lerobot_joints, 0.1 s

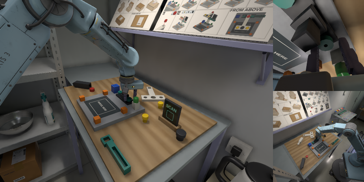R joints 12 40 -11 88 -8 62 -70, 597 -188 63, -1 0 -100, 45 -89 0, 35. Torso joints 465. Camera 43 -358 392, 87 19 -44, 24 -97 5
{"j1.pos": 12.1, "j2.pos": 40.5, "j3.pos": -11.4, "j4.pos": 87.7, "j5.pos": -7.7, "j6.pos": 62.2, "j7.pos": -69.8, "grip.pos": 49, "t1.pos": 465.3}

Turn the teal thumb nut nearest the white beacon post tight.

{"j1.pos": 11.7, "j2.pos": 40.1, "j3.pos": -11.4, "j4.pos": 88.3, "j5.pos": -7.6, "j6.pos": 61.9, "j7.pos": -69.4, "grip.pos": 49, "t1.pos": 465.3}
